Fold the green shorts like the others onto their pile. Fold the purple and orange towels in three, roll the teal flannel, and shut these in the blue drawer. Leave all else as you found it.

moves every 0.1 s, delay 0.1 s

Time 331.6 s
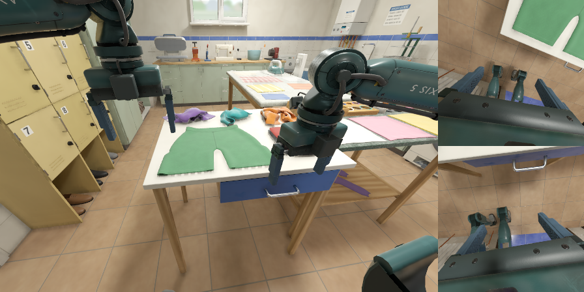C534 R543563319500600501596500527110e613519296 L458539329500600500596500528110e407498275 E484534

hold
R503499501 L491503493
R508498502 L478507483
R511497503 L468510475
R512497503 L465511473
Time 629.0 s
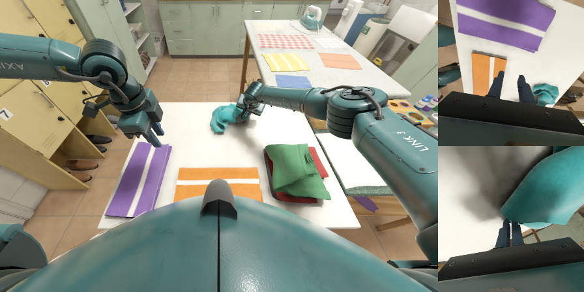C552 R534625405506584553408484536005e565550316 L457584328510599510500490599029e387510289 E500552

hold
R499495498499500498500
R497489496498499495500
R496480494497498492500
R495472492496498490500
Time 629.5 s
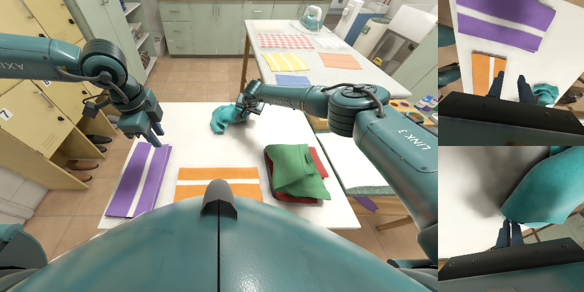C552 R534623404509585552408487536005e565548316 L457584328510599510500490599029e387510289 E500552

R494464490496496490500
R493461489496495493500
R494458488497494495500
R493456487497493496500
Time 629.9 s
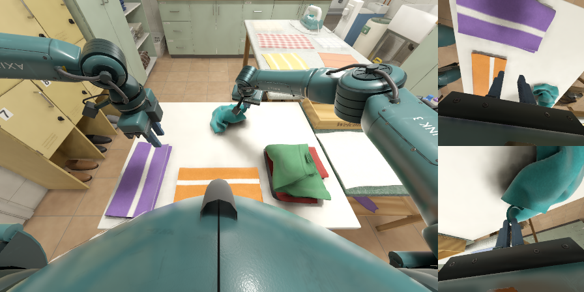C552 R531610400517586549405501532005e566539317 L457584328510599510500490599029e387510289 E500552

R492455486497492497500
R493455486497492498500
R493457486497493498500
R494458487497493497500
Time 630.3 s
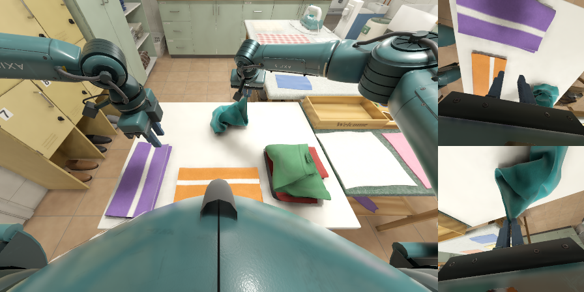C552 R528591394516587548402506521005e571527316 L457584328510599510500490599029e387510289 E500552

R495460488497492497500
R496461488497490497500e505475494
R496464489498488496500e506477493
R496465489499486495500
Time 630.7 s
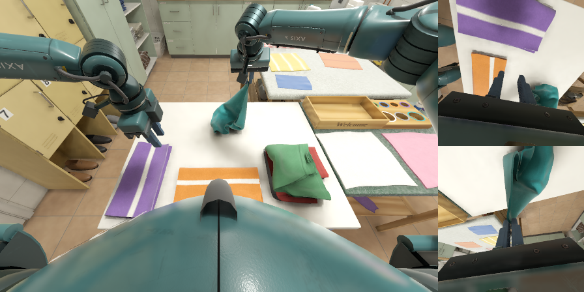C552 R526574389514588546401511509005e573517314 L457584328510599510500490599029e387510289 E500552

R497466490499486496500
R497466490498485496500
R496467490498485495500
R496467490499485495500
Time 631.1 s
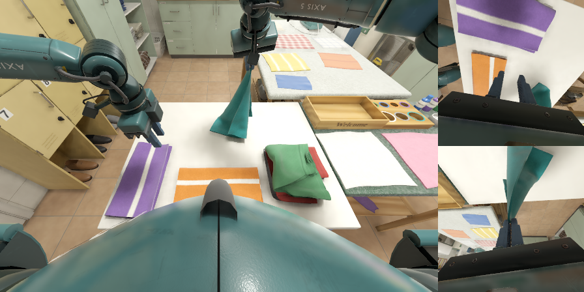C552 R525560385510588547402517489004e576510311 L457584328510599510500490599029e387510289 E500552

R497468490499485496500
R498469490499485496500
R497470491499485496500
R497470491499485495500
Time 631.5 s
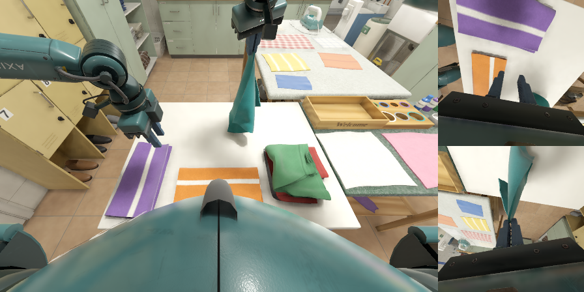C552 R523546381505588548408523468004e578504309 L457584328510599510500490599029e387510289 E500552

R497471491499485495500
R498472491499485496500
R498473492499485496500
R498474492499485496500
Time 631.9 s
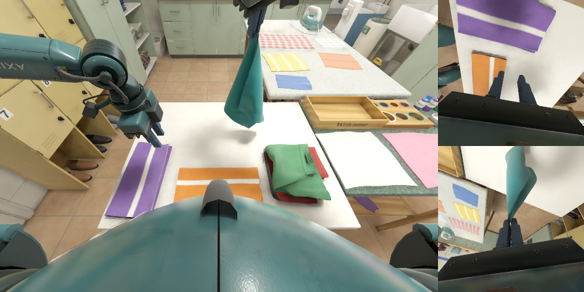C552 R522534377501588547419529448004e579500306 L457584328510599510500490599029e387510289 E500552

R497475492499485495500
R498476492499486495500
R498479493499487496500
R499483494499488497500
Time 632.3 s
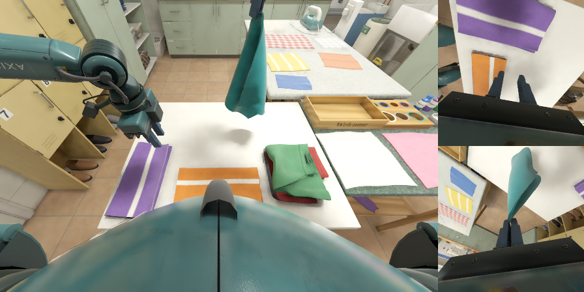C552 R521523374497589546434533432004e578496304 L457584328510599510500490599029e387510289 E500552

R500487495499490497500
R500490497499493498500
R499495498500496499500
hold
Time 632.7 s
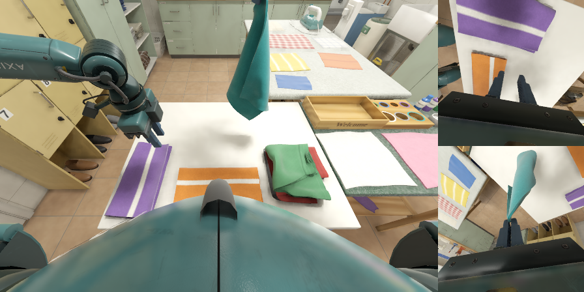C552 R521517372494590544446534423004e578494303 L457584328510599510500490599029e387510289 E500552

hold
hold
hold
hold
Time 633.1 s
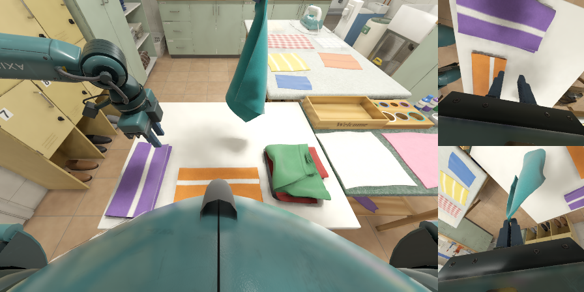C552 R521517372494590544447535423004e578494303 L457584328510599510500490599029e387510289 E500552

hold
hold
hold
hold
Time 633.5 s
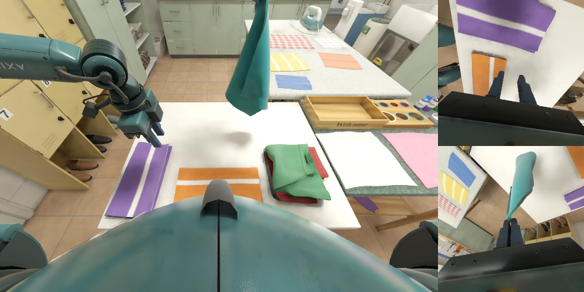C552 R521517372494590544447535423004e578494303 L457584328510599510500490599029e387510289 E500552

hold
hold
hold
hold
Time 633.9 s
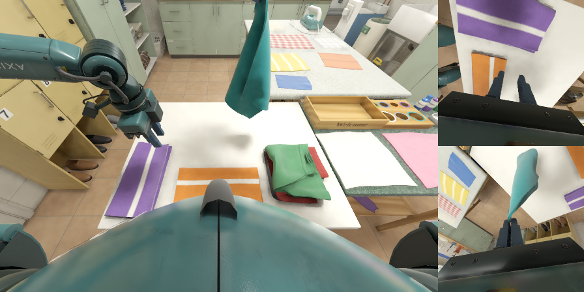C552 R521517372494590544447535423004e578494303 L457584328510599510500490599029e387510289 E500552

hold
hold
hold
hold
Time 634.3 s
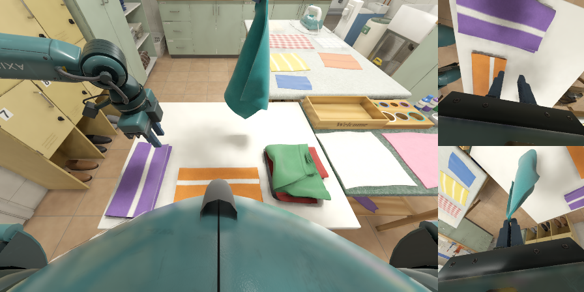C552 R521517372494590544447535423004e578494303 L457584328510599510500490599029e387510289 E500552

hold
hold
hold
hold
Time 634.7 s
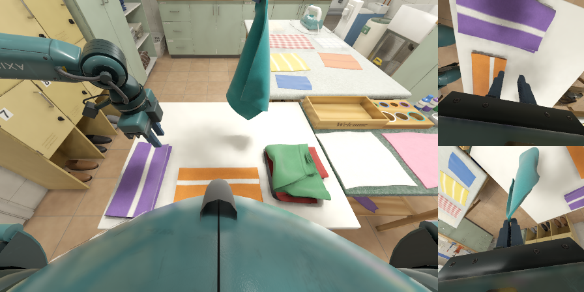C552 R521517372494590544447535423004e578494303 L457584328510599510500490599029e387510289 E500552

hold
hold
hold
hold
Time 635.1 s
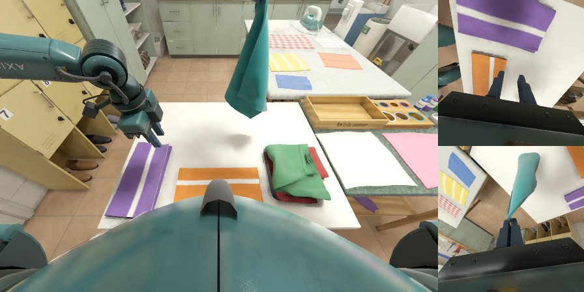C552 R521517372494590544447535423004e578494303 L457584328510599510500490599029e387510289 E500552

hold
hold
hold
hold
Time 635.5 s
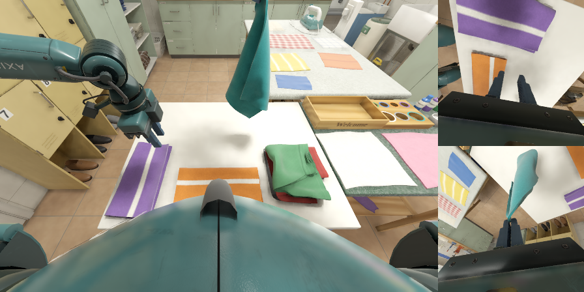C552 R521517372494590544447535423004e578494303 L457584328510599510500490599029e387510289 E500552

hold
hold
hold
hold
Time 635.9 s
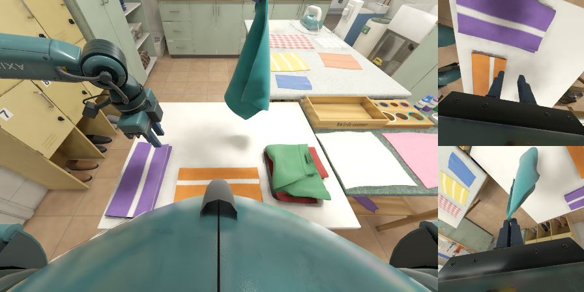C552 R521517372494590544447535423004e578494303 L457584328510599510500490599029e387510289 E500552

hold
hold
hold
hold
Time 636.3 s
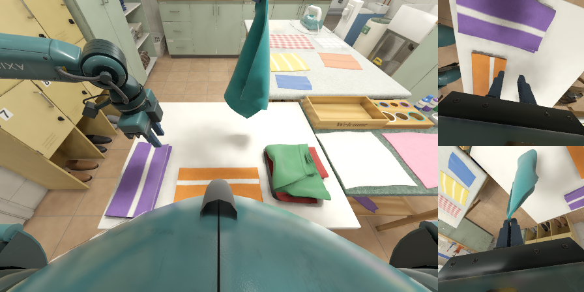C552 R521517372494590544447535423004e578494303 L457584328510599510500490599029e387510289 E500552

hold
hold
hold
hold
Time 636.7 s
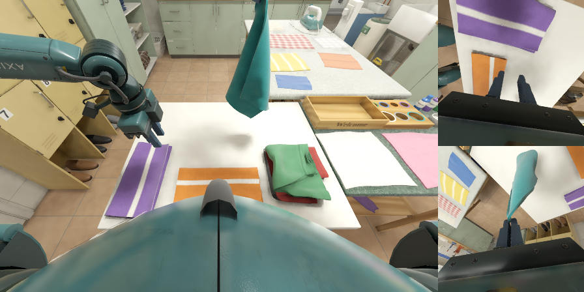C552 R521517372494590544447535423004e578494303 L457584328510599510500490599029e387510289 E500552

hold
hold
hold
hold
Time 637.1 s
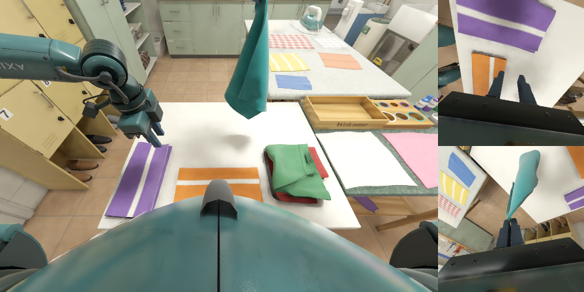C552 R521517372494590544447535423004e578494303 L457584328510599510500490599029e387510289 E500552

hold
hold
hold
L502499502500500497520
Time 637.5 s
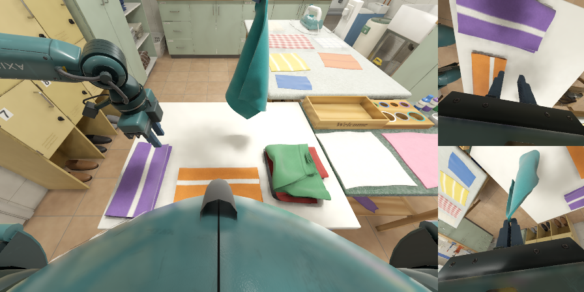C552 R521517372494590544447535423004e578494303 L457584328510599510500490599029e387510289 E500552

L503498505500500495500
L505496509499501491500
L508495511499501488500
L511494512499501486500
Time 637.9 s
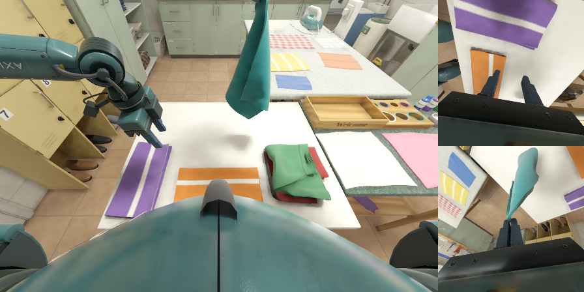C552 R521517372494590544447535423004e578494303 L458583330517598510500490600049e385511288 E500552

L513494513499501485500
L514494514499501484500
L514494514499502484500
L515493514499502484500
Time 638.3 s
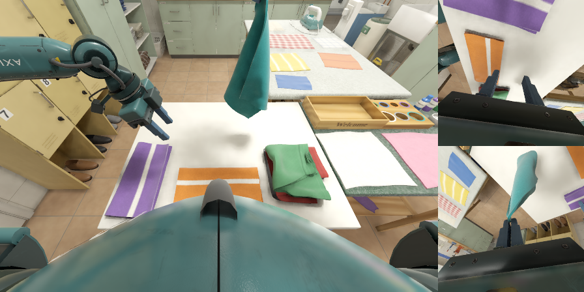C552 R521517372494590544447535423004e578494303 L463581335537593508499492600049e383517288 E500552

L516493513499501484500
L516493513499501484500
L516494513499501484500
L517494513499501484500
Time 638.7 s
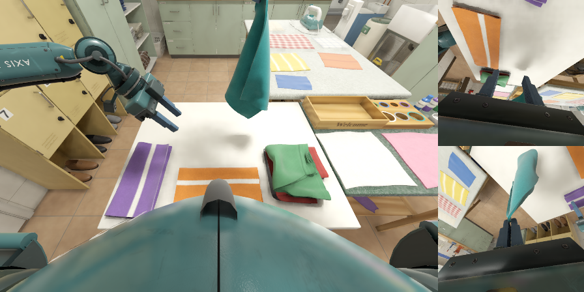C552 R521517372494590544447535423004e578494303 L470578341557582505500494600049e382523289 E500552

L518494513499501484500
L519494513499500484500
L520494512499500484500
L522494512499500484500e509515510
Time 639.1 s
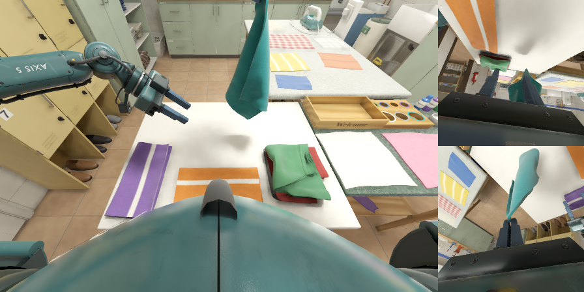C552 R521517372494590544447535423004e578494303 L477575346574567503500496600049e384530291 E500552

L522494512499500484500e510518510
L524494512499500484500e511520511
Re499497498 L524494512499500484500e513524511
L525494512499501484500e515526511
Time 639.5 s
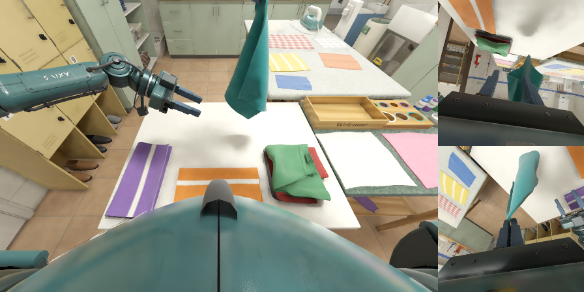C552 R521517372494590544447535423004e578494303 L486573351588548502499497600049e387537296 E500552

L526494512499501484500
L525496510499500486500
L523496509499500487500
L517497507499500490500
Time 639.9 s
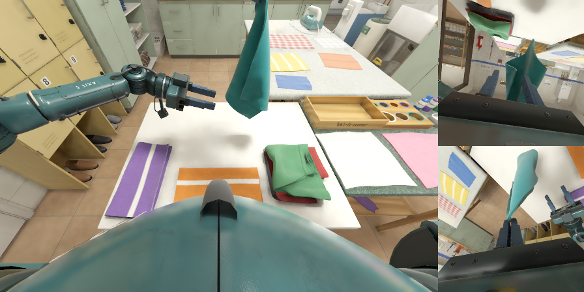C552 R521517372494590544447535423004e578493303 L497571356596528500500499600049e394548300 E500552

L512498505499500492500
L507498503
hold
hold
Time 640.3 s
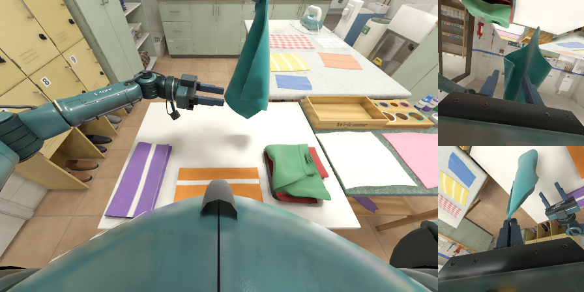C552 R521517372494590544447535423004e578493303 L503570358599517500500500600049e399554302 E500552

hold
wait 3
L500500499
hold
hold
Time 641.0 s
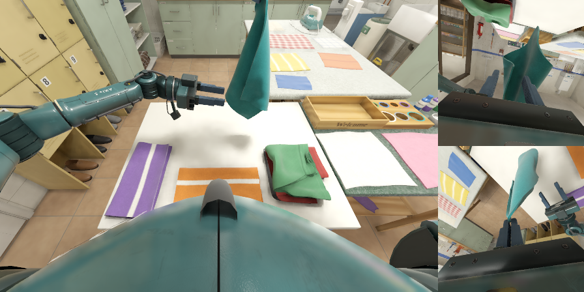C552 R521517372494590544447535423004e578493303 L503570358599517500500500600049e399553302 E500552

hold
hold
hold
hold
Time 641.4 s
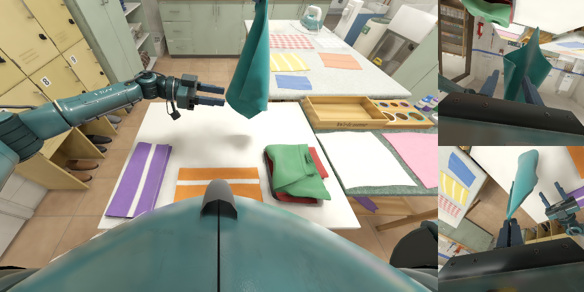C552 R521517372494590544447535423004e578493303 L503570358599517500500500600049e399553302 E500552

hold
hold
hold
L504500500
L508500500
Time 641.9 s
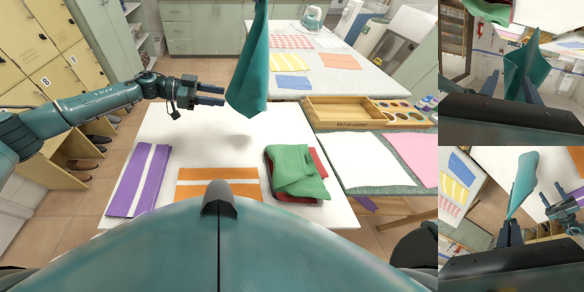C552 R521517372494590544447535423004e578493303 L503570358599517500500500600049e399553302 E500552

L512501500
L515501500
L519501500
L521501500
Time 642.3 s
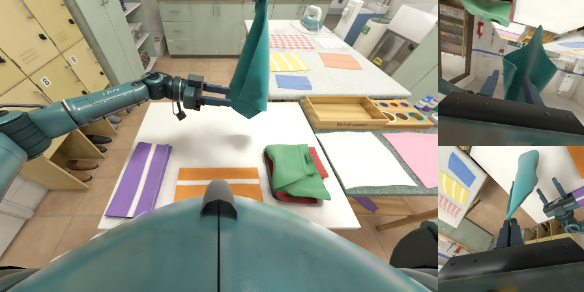C552 R521517372494590544447535423004e578493303 L508570358599517500500500600049e402554304 E500552

L521501499
L520502499
L519502499
L517503499
